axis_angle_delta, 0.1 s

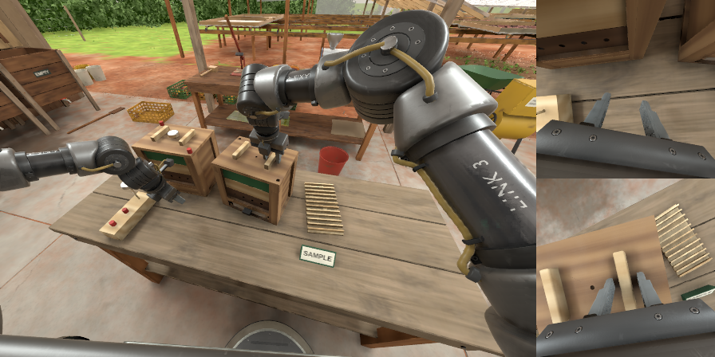R 632 16 1084, 31 -10 -95, -37 -93 -2, 40. L 560 389 929, 34 -4 -94, -48 -87 -13, 52. Base. Head 3 45. Camera 132 5 1480, 71 4 -71, 5 -100 0

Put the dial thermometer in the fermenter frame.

right position: -0.1 0.1 0.3
left position: 0.0 0.1 0.4
base: 0.0 0.0 0.0
